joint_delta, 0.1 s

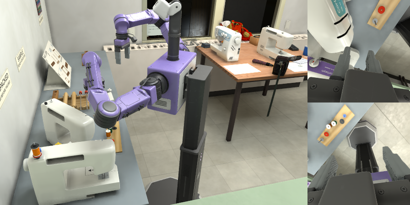R joints 141 20 78 100 102 110 -140, 359 1 446, 0 0 -100, 0 -100 0, 94. L joints 82 82 121 132 38 155 123, 341 326 328, -7 12 -99, -66 -75 -4, 34. Torso joints 833. Base. Camera -374 1258 973, 34 -80 -49, -92 -40 2

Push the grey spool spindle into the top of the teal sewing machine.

R500500500499500501499500 L528470450508482508398500 B500500500
